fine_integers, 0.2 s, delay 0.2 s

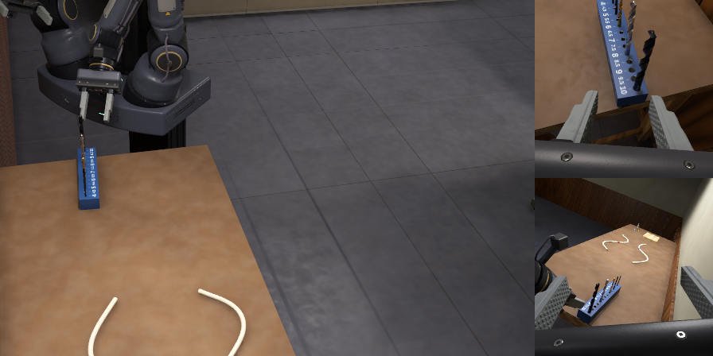R 319 -51 310, 44 89 -7, 83 -38 40, 110. L 347 169 101, 70 33 -63, 43 -90 -1, 50. Camera 1645 1285 1158, -73 -34 -59, -47 88 7
31931,-5116,31037,-14540,-13835,-17588,11000,34677,16853,10080,-26113,-5794,-12377,4993

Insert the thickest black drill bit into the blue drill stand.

31867,-5008,31055,-14553,-13846,-17596,11000,30490,18153,13268,-27673,-6191,-9664,4993
